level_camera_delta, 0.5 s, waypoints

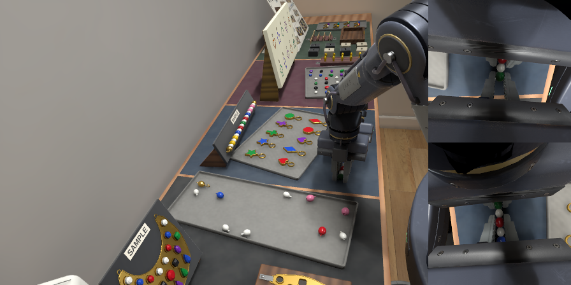R 264 584 731, -26 83 -50, -88 0 47, 15. L 246 587 697, 0 100 -1, 89 0 -45, 15. Base. Camera 1440, -7 53 84, 99 14 0

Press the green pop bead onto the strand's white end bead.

R500501500499500501485 L501500500503501499486 B500500500
